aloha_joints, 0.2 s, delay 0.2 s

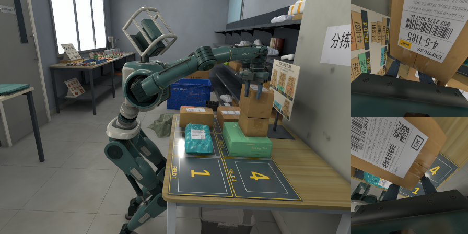R joints 121 8 -125 47 131 -95 -14, 580 -131 1034, -4 -4 -100, 69 -72 0, 53. L joints 113 5 -105 50 99 -81 -46, 645 55 1028, 37 4 -93, -93 0 -37, 43. Torso joints 292. Base. Camera 229 -1252 1307, -2 94 -34, 100 3 3
[1.973, 0.088, -1.828, 0.873, 1.721, -1.419, -0.799, 0.39, 2.115, 0.146, -2.178, 0.817, 2.285, -1.664, -0.247, 0.48, 0.292, 0.000, 0.000, 0.000]

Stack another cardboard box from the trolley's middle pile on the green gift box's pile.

[1.967, 0.062, -1.829, 0.863, 1.722, -1.419, -0.771, 0.39, 2.113, 0.142, -2.172, 0.836, 2.289, -1.637, -0.248, 0.43, 0.292, 0.000, 0.000, 0.000]
